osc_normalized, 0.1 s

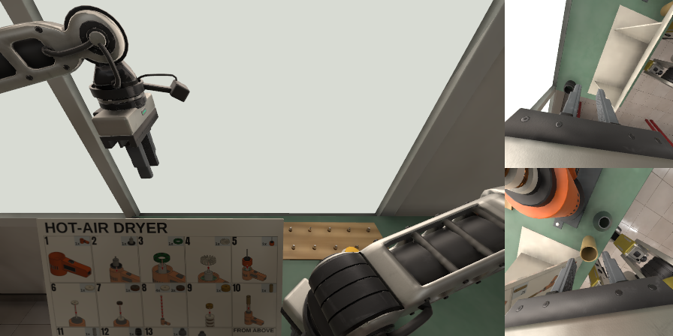R 220 -65 940, 0 0 -100, -66 -75 0, 48. L 400 260 1131, 0 0 -100, -97 -24 0, 28. Base. Head 9 37. Camera 126 14 1363, 79 13 -61, 16 -99 0

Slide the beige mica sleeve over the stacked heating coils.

[0.000, 0.000, -0.057, 0.000, 0.000, 0.000, 0.12, 0.000, 0.000, 0.000, 0.000, 0.000, 0.000, 0.48, 0.000, 0.000, 0.000, 0.000, 0.000]
